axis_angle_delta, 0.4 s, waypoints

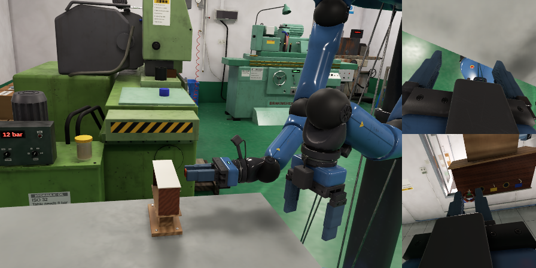R 691 -55 956, 97 -26 0, 26 97 0, 23. L 586 270 979, 0 0 -100, 0 -100 0, 94. Camera 1055 667 1322, -45 -84 -30, -89 46 5

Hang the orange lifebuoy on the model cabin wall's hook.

right position: 1.0 -0.3 0.1; gripper: 2.1
left position: 0.0 0.0 0.0
